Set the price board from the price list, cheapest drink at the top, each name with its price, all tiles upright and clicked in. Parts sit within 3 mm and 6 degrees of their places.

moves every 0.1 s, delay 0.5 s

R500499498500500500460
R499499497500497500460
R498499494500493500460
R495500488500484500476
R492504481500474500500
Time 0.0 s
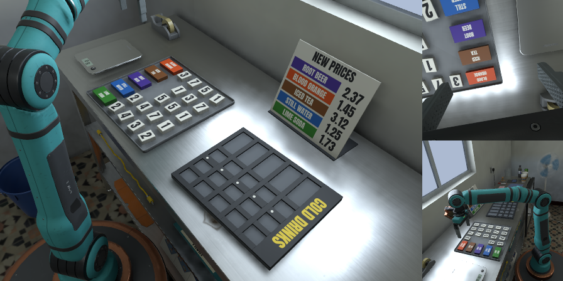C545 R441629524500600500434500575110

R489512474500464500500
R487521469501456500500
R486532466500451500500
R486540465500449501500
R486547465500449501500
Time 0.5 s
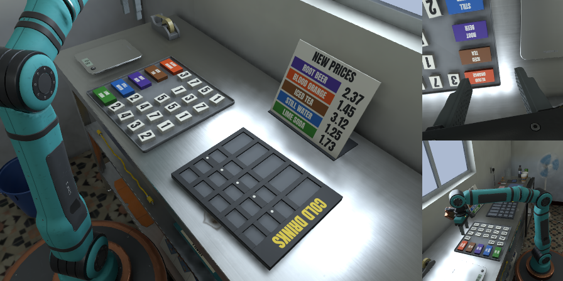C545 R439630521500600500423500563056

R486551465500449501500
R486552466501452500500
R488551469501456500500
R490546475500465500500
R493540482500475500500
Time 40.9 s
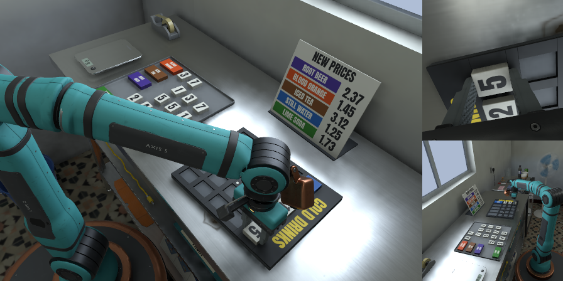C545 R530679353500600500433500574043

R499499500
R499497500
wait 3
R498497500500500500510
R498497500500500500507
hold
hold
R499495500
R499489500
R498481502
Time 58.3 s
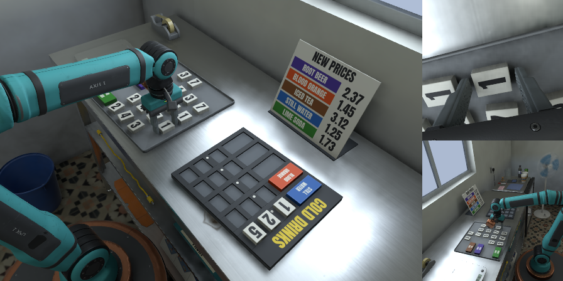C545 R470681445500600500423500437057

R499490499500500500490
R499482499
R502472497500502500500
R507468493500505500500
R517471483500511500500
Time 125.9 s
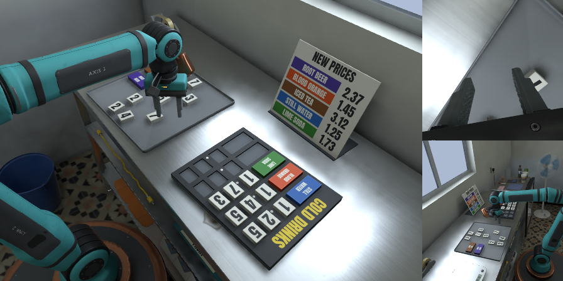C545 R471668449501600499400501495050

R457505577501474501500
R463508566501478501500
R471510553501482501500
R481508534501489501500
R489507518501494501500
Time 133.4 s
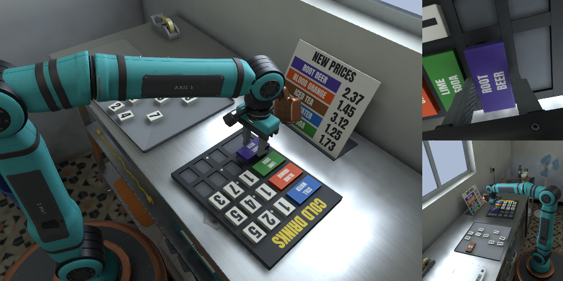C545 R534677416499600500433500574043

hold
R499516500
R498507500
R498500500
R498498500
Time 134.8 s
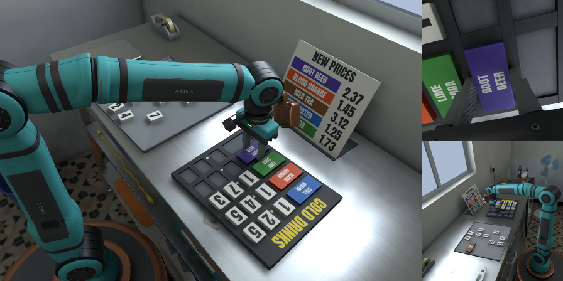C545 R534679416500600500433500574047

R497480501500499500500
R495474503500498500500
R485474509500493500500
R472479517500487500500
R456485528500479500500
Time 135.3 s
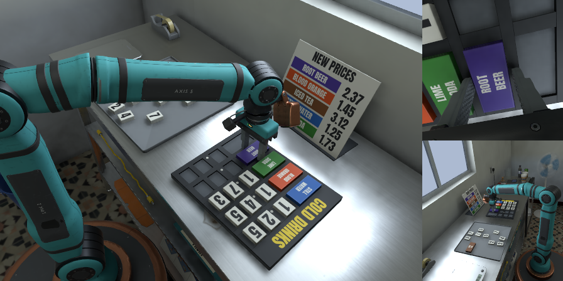C545 R534678416500600500433500574050

R441492538500471500500
R432496545500466500500
R426499548500464500500
R425499548500463501500
R424499549501463501500
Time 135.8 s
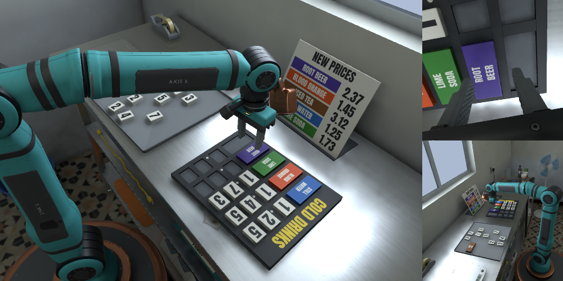C545 R528669420500600500425500567050

R424499549501463501500
R424500549501463501500
R425500548501463501500
R426500548501464501500
R427500547501465501500
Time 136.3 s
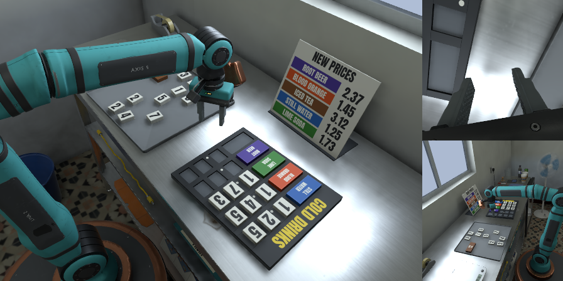C545 R499668440500600499402501521050

R428503546501465501500
R434506543501467501500
R444509536501473501500
R459509526500480502500
R475508515500488502500
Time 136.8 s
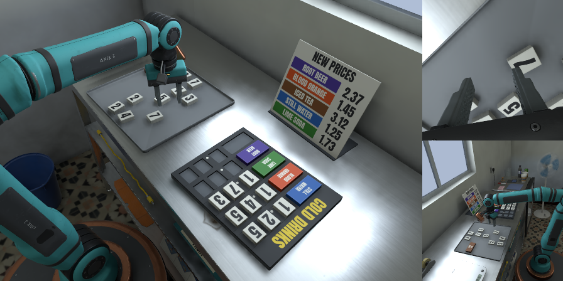C545 R467668462501600499406501466050

R488505507
hold
hold
R499500500501500500500
hold
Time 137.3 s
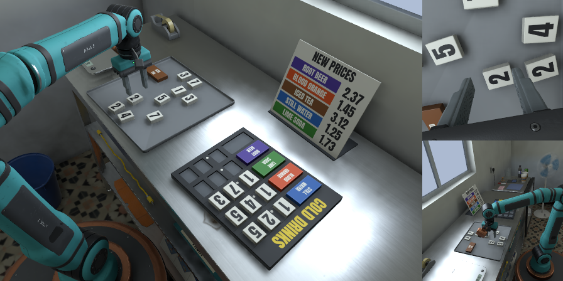C545 R443671478501600499428500431050

hold
R500499499
hold
hold
R500499498
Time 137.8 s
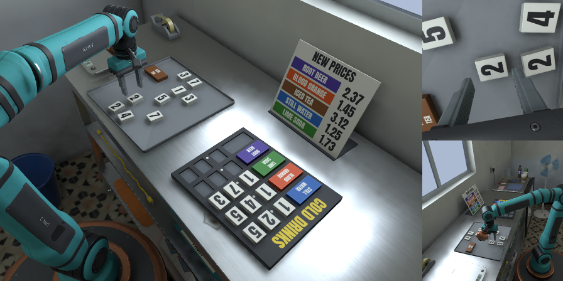C545 R441672479500600500430500429050

hold
hold
R500499499
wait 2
R500507499500500500507
R500515499
R500521499
R500520499
R500515499
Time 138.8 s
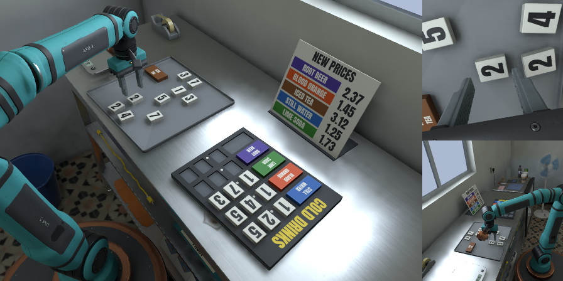C545 R441672479500600500430500429050

R500509499
R499504499
R499501499
hold
hold
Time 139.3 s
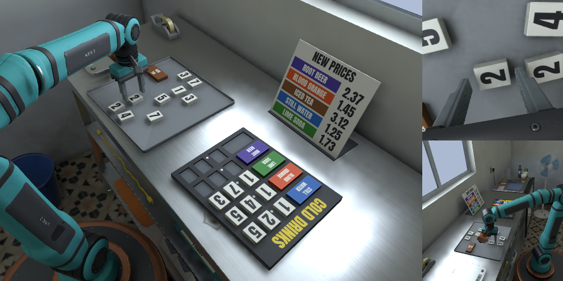C545 R441679479500600500430500429057

R500499499500500500460
R500499499500500500460
R500499499500500500460
R499499499500500500490
R499494499500500500490
R499486499500500500490
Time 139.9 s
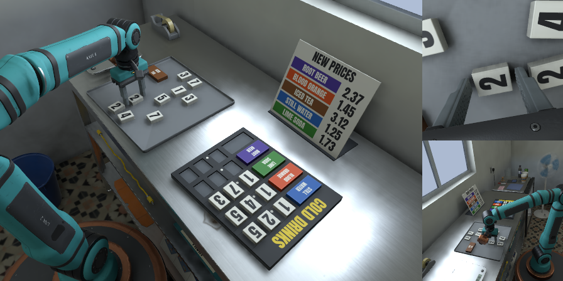C545 R441681479500600500430500429057

R501477498500501500500
R504470496500502500500
R512469488500507500500
R522474477500513500500
R536483464500521500500
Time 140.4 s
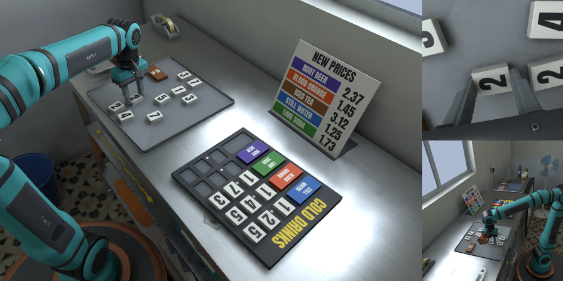C545 R441680479500600500430500429043

R548491453500528499500
R556496445499533499500
R560499442499535499500
R560499441499536499500
R560500441499536499500
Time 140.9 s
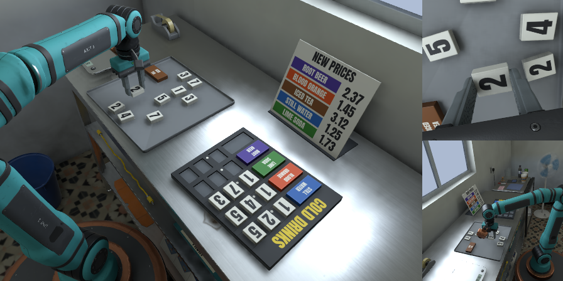C545 R446669474499600500423499436043

R560500441499535499500
R560500441499535499500
R560500441499535499500
R561500440498536499500
R562501440498536499500
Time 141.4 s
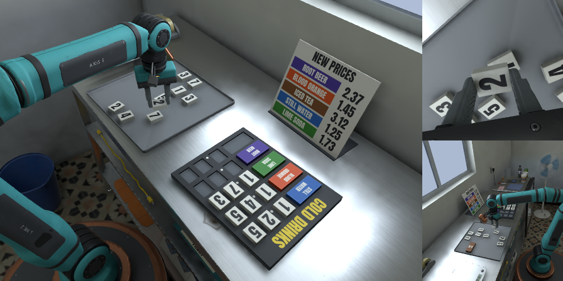C545 R470668451498600501402499481043

R562504440498536499500
R558508444499534499500
R548511452499529499500
R536512463499522499500
R522511477498513499500
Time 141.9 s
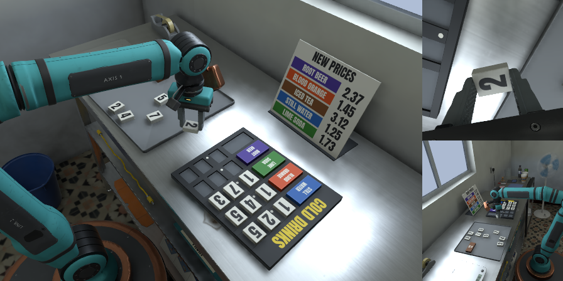C545 R497668425499600501406498534043

R511509488
R503505496499502499500
hold
hold
hold
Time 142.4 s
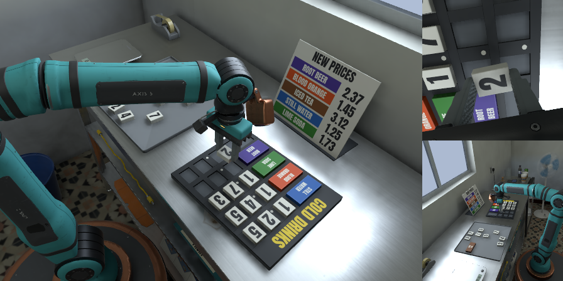C545 R518672404499600501430499571043

hold
hold
R499499501
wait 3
R498505500
R498510500
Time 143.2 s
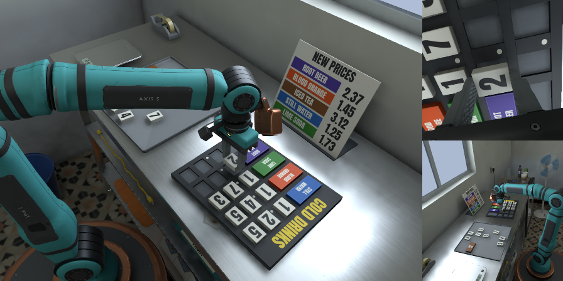C545 R520674403500600500432500574043

R499512500500501500500
R499510500
R499511500
R499513499
R499514499
R499517500
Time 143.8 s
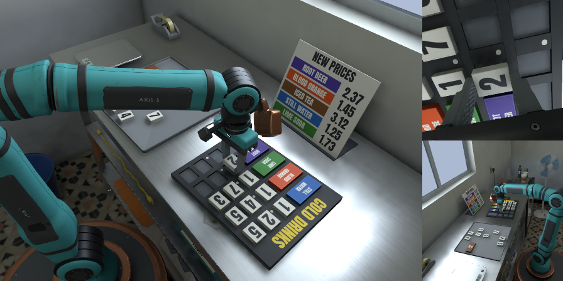C545 R520676403500600500432500574043

hold
R499515500
R499507500
R499500500
R499498500
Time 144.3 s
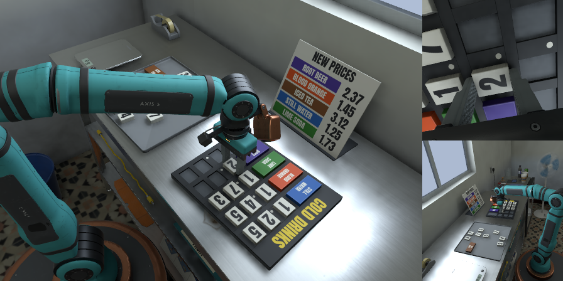C545 R520679403501600500433500574043

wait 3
R499498500500500500510
R499498500500500500507
hold
R498498499
R498495499
R499488499
R499481502500499500500
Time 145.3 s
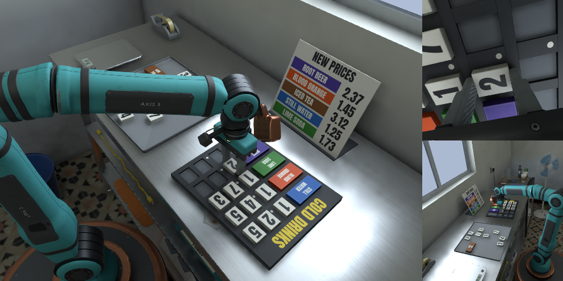C545 R520679403500600500433500574053

R497475505500497500500
R492475515500491500500
R485479529500482500500
R478486548500472500500
R471492564500463500500
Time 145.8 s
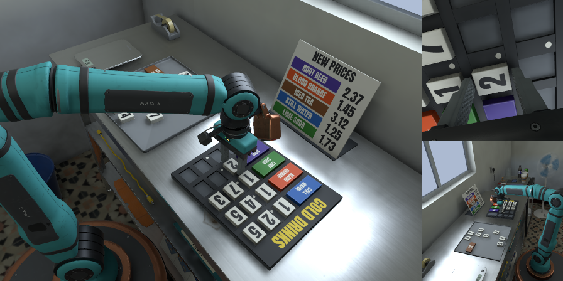C545 R520677403500600500433500574050

R465496575500457500500
R462498581501453500500
R461499583501452501500
R461500583501452501500
R462502582501453501500
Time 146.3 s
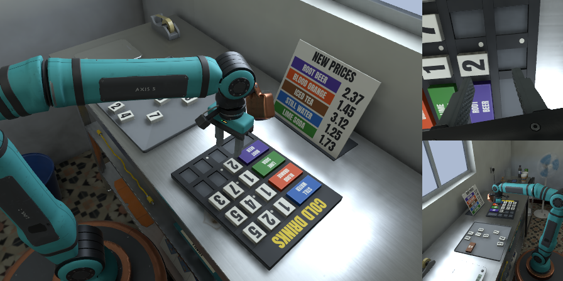C545 R515668415500600500417500556050

R463504580501453501500
R466506572501458501500
R472508560501465501500
R480508542501476501500
R488507525501486501500
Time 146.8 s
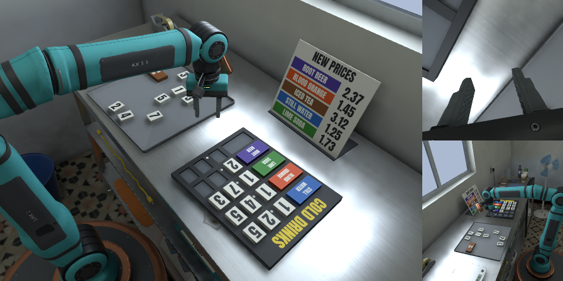C545 R499668450500600499401500489050

R494505511501493500500
hold
R499501500501499500500
hold
hold
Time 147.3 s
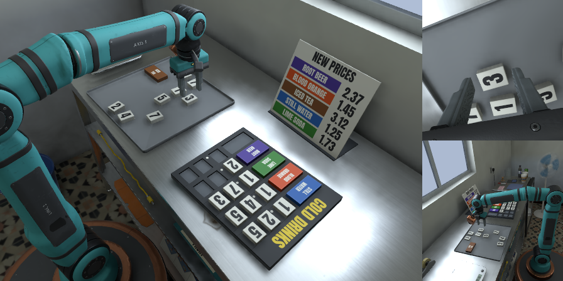C545 R487671477500600499421499439050

hold
hold
hold
R500498499
hold
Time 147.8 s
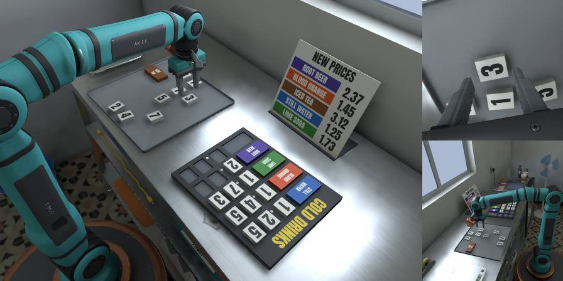C545 R486672479500600500423500436050

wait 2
R500507499500500500507
R500516499
R500521499
R499520499
R499515499
R499509499
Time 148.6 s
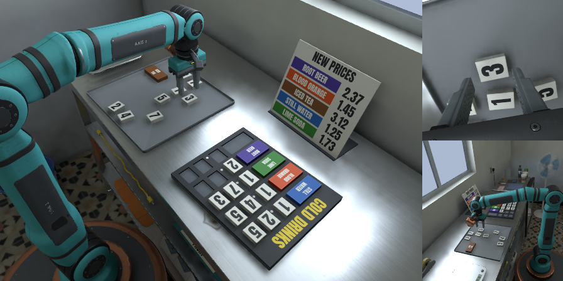C545 R487673479500600500423500436056

hold
R500501499
hold
hold
R499499499
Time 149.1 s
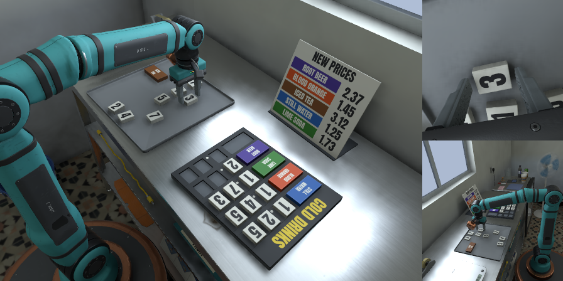C545 R487681479500600500423500436057

R499499499500500500460
R499499499500500500460
R499499499500500500460
R500499499500500500490
R500497499500500500490
R500490499500500500490
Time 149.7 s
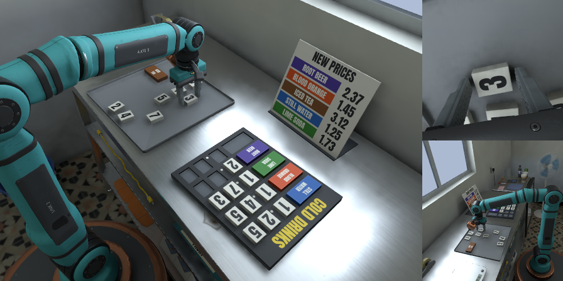C545 R487681479500600500423500436046

R499482499
R500473496500502500500
R502468489500505500500
R507471474500513500500
R512477456500522500500
R517486435500533500500
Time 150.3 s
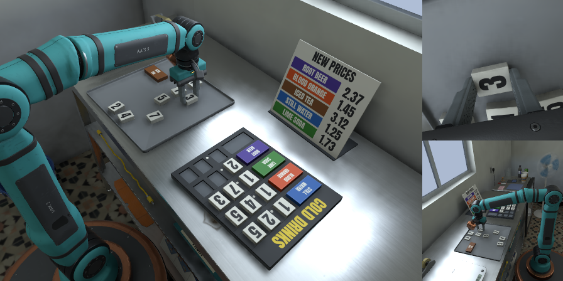C545 R487679479500600500423500436043

R522494420500541500500
R524498410500545499500
R525499407499547499500
R524500408498546499500
R523500411498545500500
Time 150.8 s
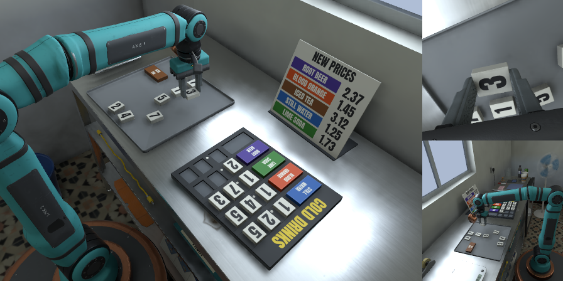C545 R490668465499600500410499456043

R523503413498544500500
R523506415498543499500
R520510424498539499500
R516512437498532499500
R511512456499522500500
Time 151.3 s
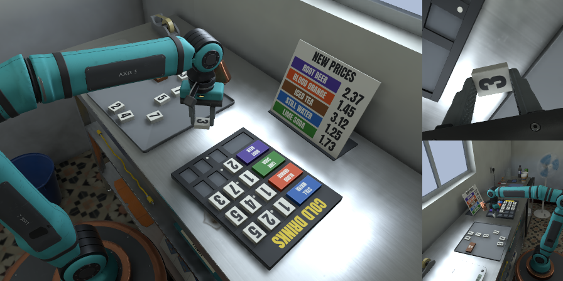C545 R501668427499600501403499523043

R506510474499512500500
R502506488499505500500
R500503496499502499500
hold
hold
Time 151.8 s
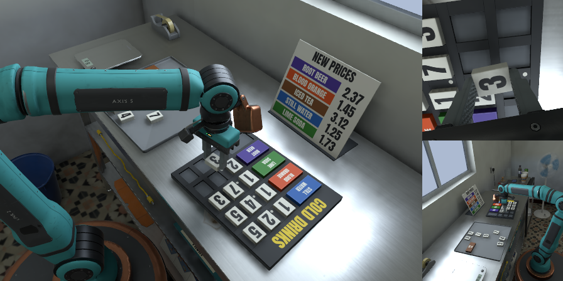C545 R509672396499600501429499570043

hold
R499504500
R499509500
R499512500
R499511500
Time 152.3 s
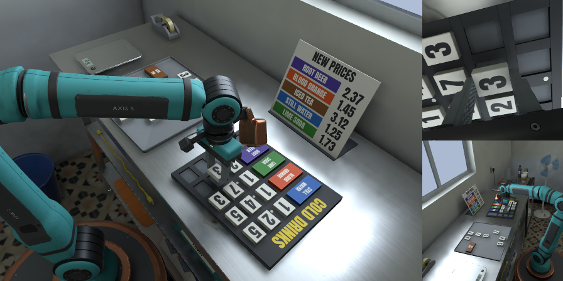C545 R510674393500600500433500574043

R499512500
R499513500
R499514500
R499514499
hold
R499513499
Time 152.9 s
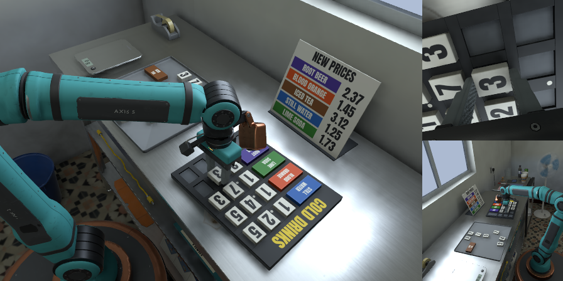C545 R510678394500600500433500574043

R499506499
R499498499
R499496499
hold
hold
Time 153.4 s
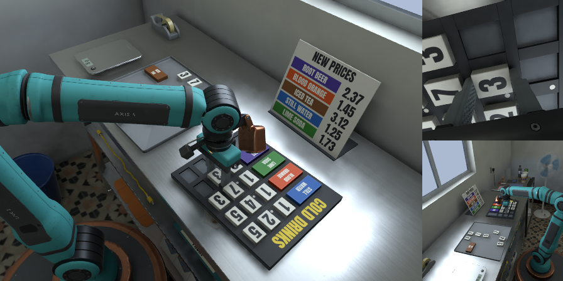C545 R509680394500600500433500574043

hold
hold
R499497500
hold
R499497500
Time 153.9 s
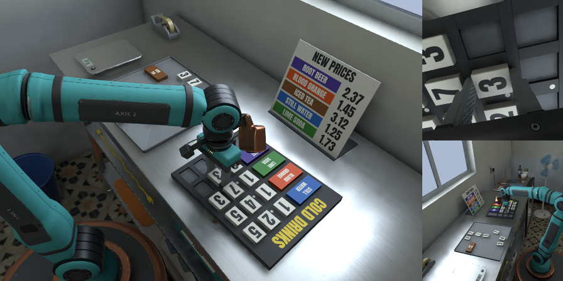C545 R509679394500600500433500574043

hold
hold
hold
R499493499
R499489499
R499489500
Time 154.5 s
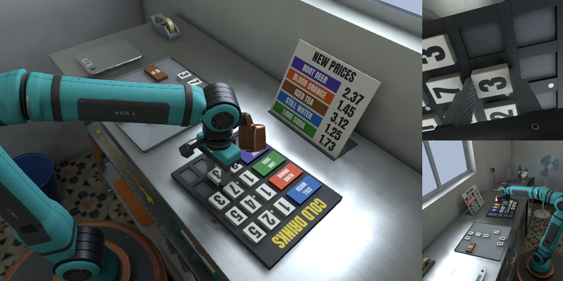C545 R509678394500600500433500574043

hold
hold
hold
R500502499
R500505499
R500507500
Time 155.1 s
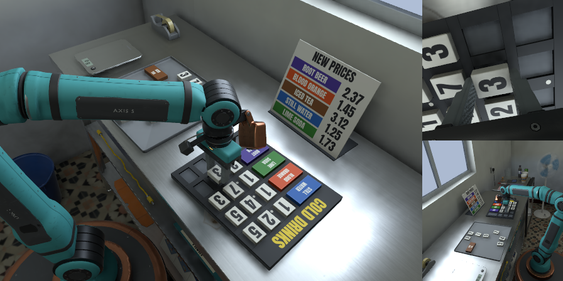C545 R509676394500600500433500574043

R499506500
R499505500
R499504499
R499503499
hold
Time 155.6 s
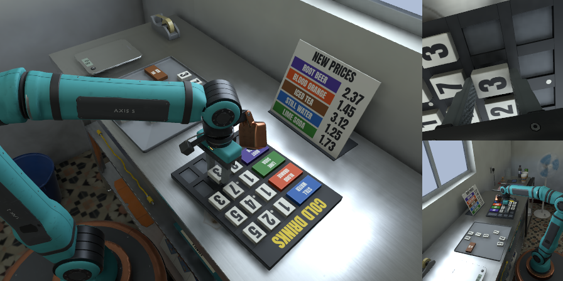C545 R510677394500600500433500574043

R499500500
R499500500
hold
hold
hold
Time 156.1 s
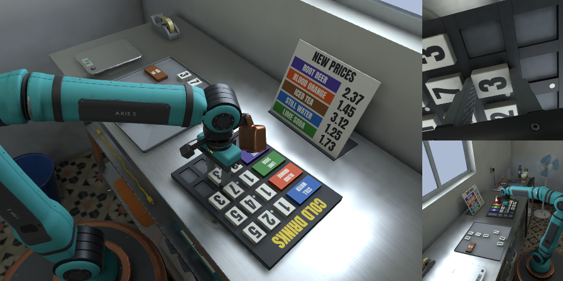C545 R510679394500600500433500574043

R499499500500500500510
R499499500500500500507
hold
hold
hold
R499498499
